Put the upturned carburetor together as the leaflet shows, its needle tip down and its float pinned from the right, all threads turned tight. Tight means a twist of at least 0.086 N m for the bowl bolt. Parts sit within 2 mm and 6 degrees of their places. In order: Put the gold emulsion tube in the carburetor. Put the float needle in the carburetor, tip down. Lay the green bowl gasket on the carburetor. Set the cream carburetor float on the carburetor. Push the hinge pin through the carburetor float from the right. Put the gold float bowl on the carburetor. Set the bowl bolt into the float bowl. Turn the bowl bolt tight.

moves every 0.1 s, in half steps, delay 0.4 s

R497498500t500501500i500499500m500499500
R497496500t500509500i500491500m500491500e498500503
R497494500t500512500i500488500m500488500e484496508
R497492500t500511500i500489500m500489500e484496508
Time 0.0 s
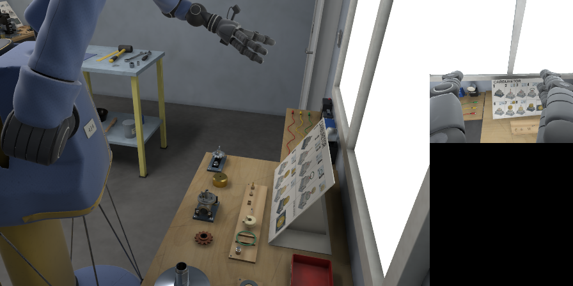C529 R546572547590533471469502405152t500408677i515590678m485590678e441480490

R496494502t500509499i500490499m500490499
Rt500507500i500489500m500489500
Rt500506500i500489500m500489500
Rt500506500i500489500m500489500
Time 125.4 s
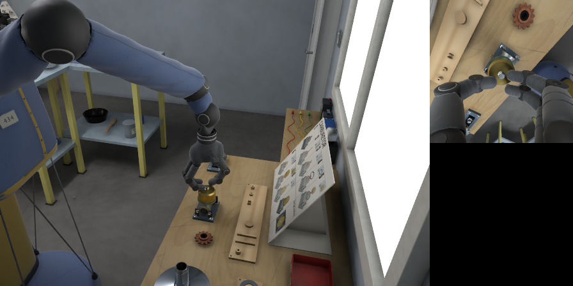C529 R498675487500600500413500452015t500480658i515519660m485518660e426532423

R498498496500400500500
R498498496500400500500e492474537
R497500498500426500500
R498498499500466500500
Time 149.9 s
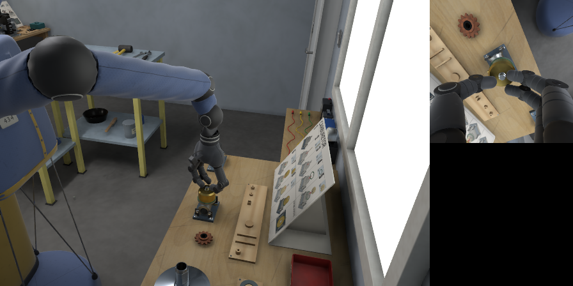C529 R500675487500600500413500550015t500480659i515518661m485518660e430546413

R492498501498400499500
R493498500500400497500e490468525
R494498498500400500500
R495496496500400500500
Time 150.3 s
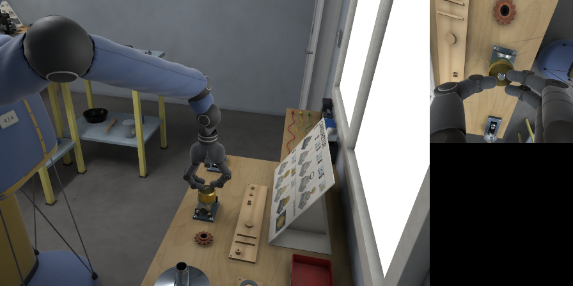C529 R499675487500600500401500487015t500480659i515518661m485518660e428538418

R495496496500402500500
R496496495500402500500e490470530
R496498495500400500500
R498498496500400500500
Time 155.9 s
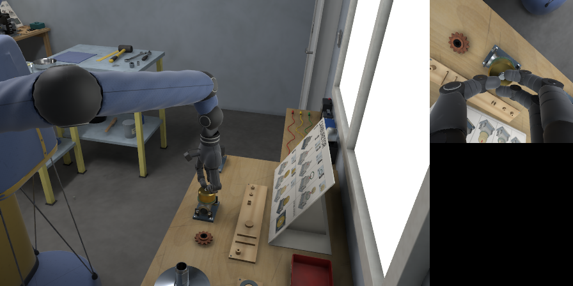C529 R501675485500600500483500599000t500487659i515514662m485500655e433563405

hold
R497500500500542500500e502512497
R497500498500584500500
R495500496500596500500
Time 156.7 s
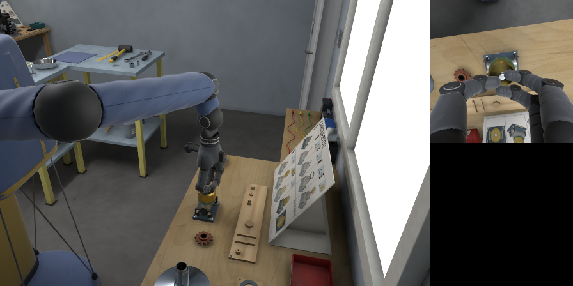C529 R501675484500600500557500582000t500487660i515514662m485500655e433569402

hold
R496498502500536500500
R493498502500572500500e500502500
R492500501500586500500e499490504
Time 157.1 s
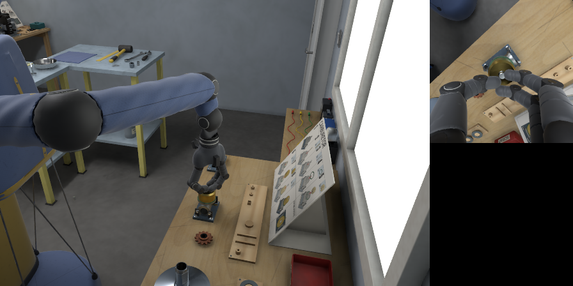C529 R500675483500600500582500557000t500488659i515514663m485499656e433570401

R491500505500592500500
R490498507500576500500t500517488i500481490m500494496
R493498510500538500500e503510500
Rm500492496
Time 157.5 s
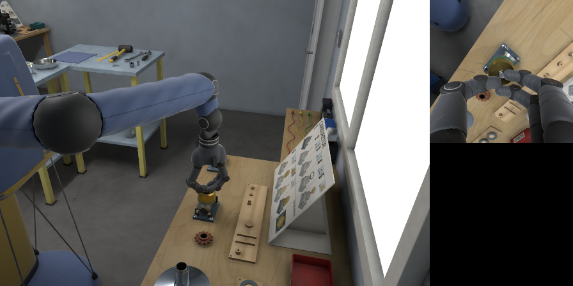C529 R500675482501600500597499525000t500488660i515512661m485499656e433569400

Ri500483491
hold
R493498510t500511492i500485492m500493497
R493496510t500503496i500493495m500502500e501488508
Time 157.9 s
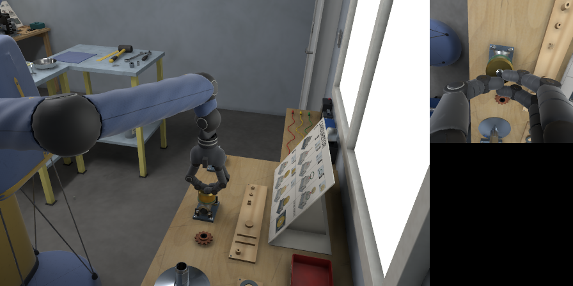C529 R500675482501600500598499481000t500494657i515510661m485501656e433571399

R493494510t500492500i500504498m500512503e501488508
Rt500487501i500508499m500513503e502496507
R494494511500480500500t500487502i500509499m500514504e499474512
R501494508500444500500t500490502e494436528
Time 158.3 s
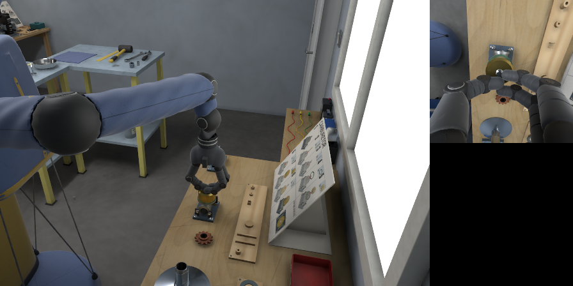C529 R500675482501600500598499481000t500494657i515510661m485502656e432570400

R505496504500416500500i500503500e494440528
R506496502500406500500t500499500
R504498501500404500500t500501500i500499500e498476516
R504498505500404500500
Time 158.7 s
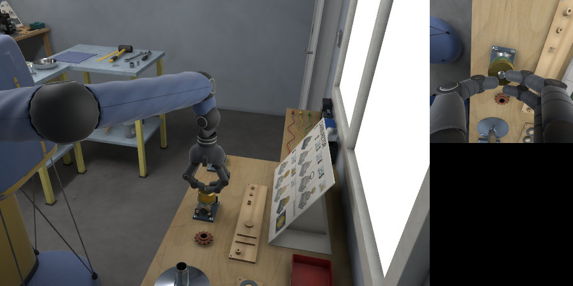C529 R499675483500600500600500501013t500481658i515518660m485516660e432561403

R501498508498402499500e500476523
R501496508500404497500e502488514
R500498507500412500500
R500498507500416500500
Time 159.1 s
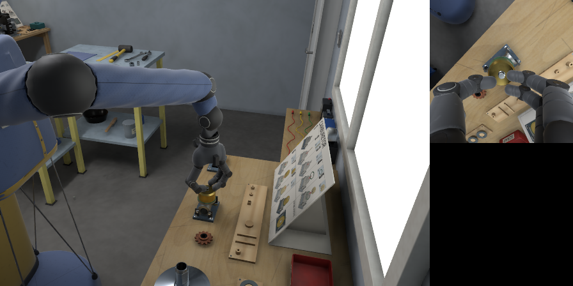C529 R501675484500600500574500567015t500480659i515518660m485518660e431554407

R498500509500410500500e499478522
R498500509498406499500e497474523
R498500506498436499500e499484517
R498498503500476500500
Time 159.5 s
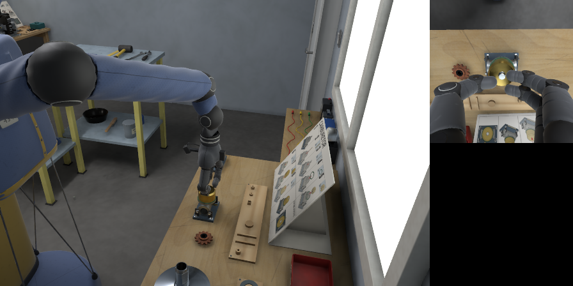C529 R501675485500600500515500599015t500480659i515518660m485518660e430550410

hold
hold
hold
hold
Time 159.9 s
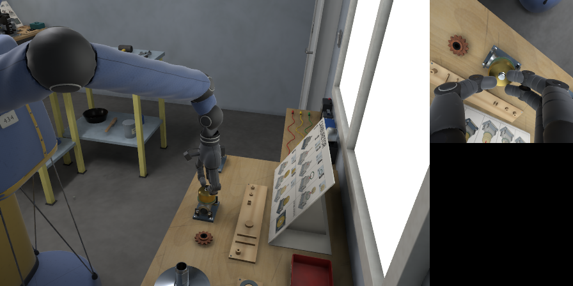C529 R501676486500600500468500595015t500480659i515518660m485518660e430545414

R497498508500462500500
R495498509500430500500
R497498508498448499500e498484516
R498496503500482500500
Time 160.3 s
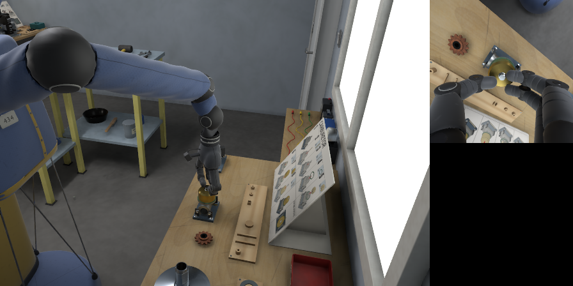C529 R501676486500600500468500595015t500480659i515518660m485518660e430546414

hold
hold
hold
hold
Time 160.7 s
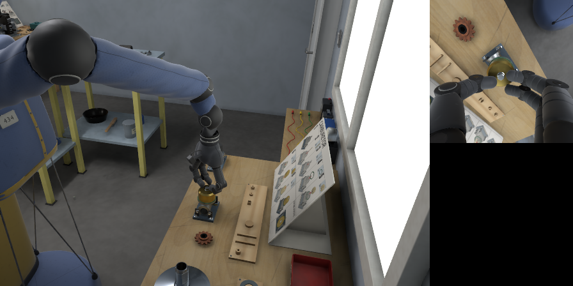C529 R501676487500600500438500578015t500480659i515518660m485518660e429542417

Rt500505500i500496501m500495500
hold
Ri500495500m500495500
Rt500504500i500495500m500495500
Rt500499500i500495500m500495500
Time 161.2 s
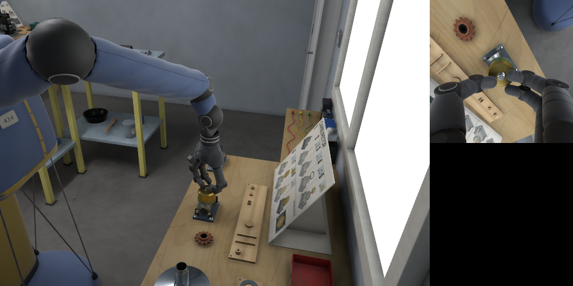C529 R501676487500600500438500579013t500481659i515518660m485517660e429542416

Ri500495500m500495500
Rt500502498i500498498m500498499
Rt500509495i500493496m500495497
Rt500515491i500489493m500492494
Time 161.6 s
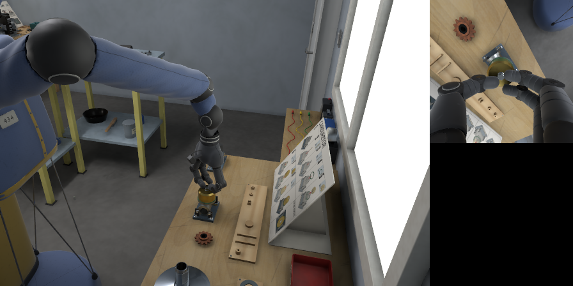C529 R501676486500600500438500579004t500485659i515513660m485511660e429542416

Rt500512493i500490494m500494495
R499498502500520497500i500489493m500496497
R500498500498558499500t500513491i500487492m500498499
R500498497500584500500t500514490i500485491m500497499e511534483
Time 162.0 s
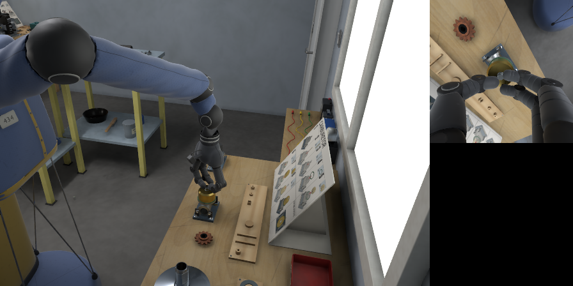C529 R501676487500600500438500579001t500485658i515512660m485507658e429542416

R500498497502592501500
R497498498500594500500e509536479
R494498498500594500500t500516490i500481490m500496499
R493498500500572500500
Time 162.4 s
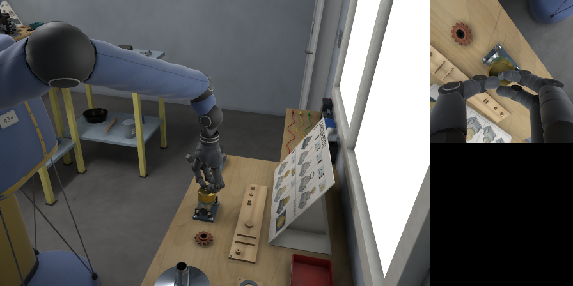C529 R501676486500600500462501592000t500486659i515513661m485501655e430546414

R490498503500536500500t500517489i500483492
hold
Ri500482491m500495497
hold
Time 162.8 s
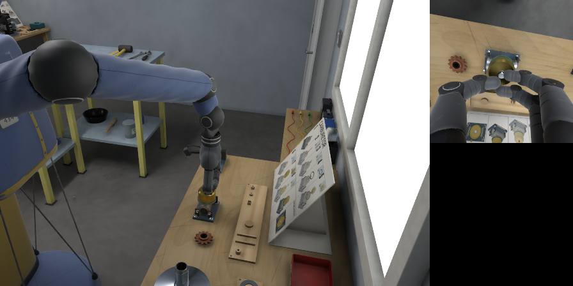C529 R502676484500600500529500596000t500487658i515513660m485500655e431552409

Rt500513491i500485493m500498499
R491496505t500498499i500500499m500514505
R491494505t500482504i500516504m500525509
R491490505t500475505i500520504m500531509
R491476505t500473505i500524504m500524505e496488505
R493460502t500485502i500515502m500517502e492478504
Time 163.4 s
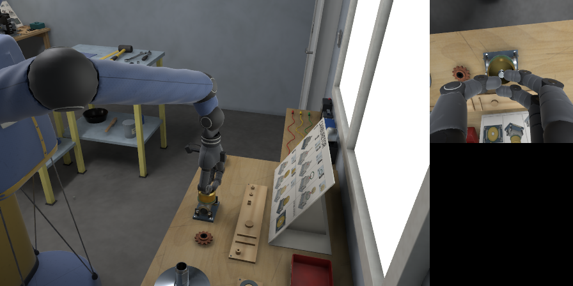C529 R502675484501600500538500593000t500488659i515513661m485500656e431553408

R483442502498500493500i500508501e480466490
R465428503495500481500t500499500e464452472
R449424504494500472500t500501499e454446465
R441432505492500468500e453448466
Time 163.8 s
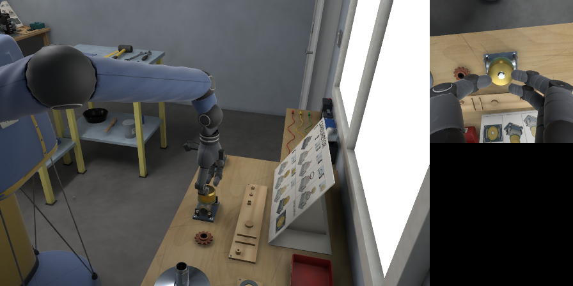C529 R500671485501600500537500593050t500461664i515536665m485533665e429549408

R438442505491500465500t500501500m500501500e457452474
R435446506490500467500t500500501e459452481
R441450505492500474500t500499501e463456489
R449456504495500481500e469464494
